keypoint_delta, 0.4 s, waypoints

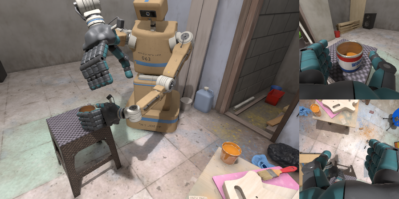R -124 239 549, 32 87 -37, -54 -15 -83, 121, tips 0 -75 181, 43 72 184, 14 72 184, -14 72 184, -43 72 184. L -327 565 762, -95 18 26, 26 1 97, 130, tips 0 78 181, 43 -77 184, 14 -77 184, -14 -77 184, -43 -77 184. Camera 697, 1 53 85, 100 -1 0

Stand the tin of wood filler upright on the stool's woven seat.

R501500500501501504496499496t500500500i500500500m500500500r500500500l500500500 L570460480506500520494500481t500511499i500491500m500491500r500491500l500491500
